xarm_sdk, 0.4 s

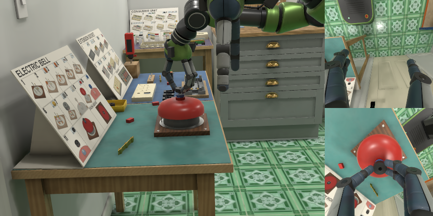R 500 -250 953, 0 0 -100, -84 54 0, 22, tips 0 -19 144, 12 20 146, -12 20 146. L 411 290 1114, 0 0 -100, 17 98 0, 126, tips 0 75 145, 12 -74 147, -12 -74 147. Base. Camera 479 930 1255, 6 -95 -30, -100 -5 -6
right.set_servo_cartesian([500.2, -249.5, 953.3, -179.9, -0.3, -122.8])
right.set_gripper_position(149)
right.move_thumb(0.0, -19.1, 144.4)
right.move_index(11.5, 19.9, 146.0)
right.move_middle(-11.5, 20.3, 146.3)
left.set_servo_cartesian([411.0, 289.7, 1114.4, 179.8, 0.0, 170.0])
left.set_gripper_position(850)
left.move_thumb(0.0, 75.2, 145.4)
left.move_index(11.5, -74.1, 146.5)
left.move_middle(-11.5, -74.1, 146.5)
base.move(0.0, 0.0, 0.0)

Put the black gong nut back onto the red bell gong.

right.set_servo_cartesian([498.4, -250.4, 951.7, -180.2, 0.1, -163.5])
right.set_gripper_position(50)
right.move_thumb(0.0, -8.8, 141.8)
right.move_index(11.5, 10.5, 143.9)
right.move_middle(-11.5, 10.4, 143.3)
left.set_servo_cartesian([411.1, 289.8, 1114.3, 179.7, 0.0, 170.0])
base.move(0.1, 0.0, 0.0)
